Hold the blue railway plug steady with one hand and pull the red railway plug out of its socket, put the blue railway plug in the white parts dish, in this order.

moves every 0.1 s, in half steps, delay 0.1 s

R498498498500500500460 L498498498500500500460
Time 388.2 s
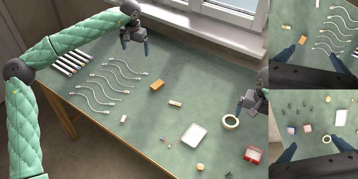C548 R591705385500600500413500550110e620670263 L485700487500600500413500550110e374664426

R488504498501508504460 L499502492500496500460
R471512498500518512460 L502510482500492500460
R459520497498526516460 L504518467500486500460
R455524498496530519460 L505522459500482500460
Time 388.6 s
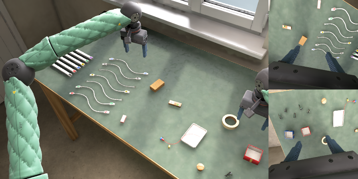C548 R588707385494600500418495557065e621671263 L485701485500600500411500546072e374664426

R454524500497532521467e504512514 L508526453500480500472
R453522498499530520500e505512509 L509530448500476500500
R455522498499530520500e507514505 L509530448500476498500
R453524498499530520500 L509532446500476498500
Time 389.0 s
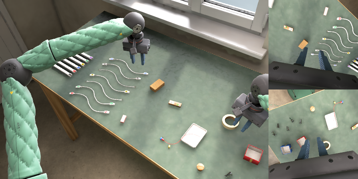C548 R578713385480598501435486575024e622673263 L488708474500600500405499530036e371663426

R453524498499530520500 L509532446500476500500
R455522498499530520500 L509532446498476500500e510498501
R457524497499530520500 L509530448498476500500e510496499
R455524498499530520500 L509530446500476500500e510500501
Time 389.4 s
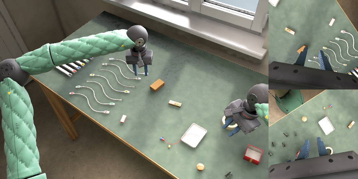C548 R568719385466594506457479588024e623676261 L490716463500600500401500512036e369662425

R455522498499530520500 L509532446500476500500e510500503
R453522498497530521500 L509532446500476498500e512500502
R453524498497530521500 L509532448500476498500e514498502
R456526500499530520500 L507532449500476500500
